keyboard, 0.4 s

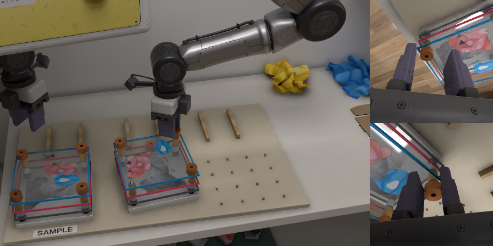R -37 720 947, 0 100 0, 31 0 95, 24. L -346 663 901, 0 100 0, 90 0 -43, 38. Base. Camera 1628, 0 60 80, 100 0 0

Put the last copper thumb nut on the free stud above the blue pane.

R> z10
